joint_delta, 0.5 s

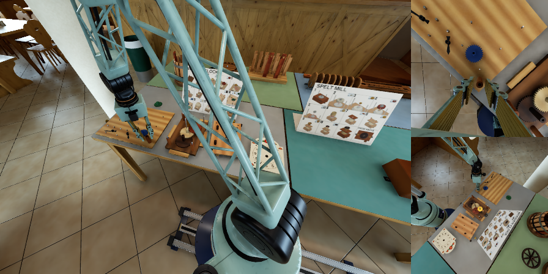R joints -19 34 117 0 29 28, 661 214 63, 0 0 -100, -15 -99 0, 36. Torso joints 36. Base. Head -30 50. Camera 47 172 671, 55 -32 -77, -50 -87 0

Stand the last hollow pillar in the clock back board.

R500500500500501500474 B500500500
